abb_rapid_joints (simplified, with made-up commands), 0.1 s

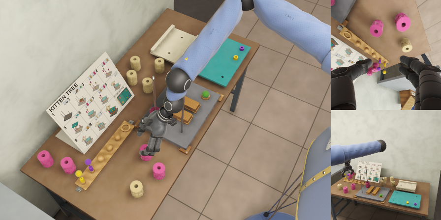R joints 89 36 -108 112 -47 -24 30, 783 -25 232, 39 31 -86, -62 79 0, 71, tips 0 -48 177, 15 46 178, -15 46 178. Torso joints 787. Base. Camera 425 588 1501, 22 -52 -83, -93 -37 -1
MoveAbsJ [89.3,35.7,-108.0,111.7,-47.0,-24.2,29.5], v10, fine, tool0;
g_MoveTo 71.5;
Set_thumb [0.0,-47.8,176.7];
Set_index [15.2,46.0,178.3];
Set_middle [-15.2,46.4,177.9];
Set_torso [787.3];
Set_base [0.0,0.0,0.0];

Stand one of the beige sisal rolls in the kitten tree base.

MoveAbsJ [86.6,32.2,-108.8,111.7,-45.3,-27.9,30.2], v400, fine, tool0;
g_MoveTo 71.6;
Set_thumb [0.0,-48.0,176.7];
Set_index [15.2,46.4,178.3];
Set_middle [-15.2,46.9,177.9];
Set_torso [789.1];
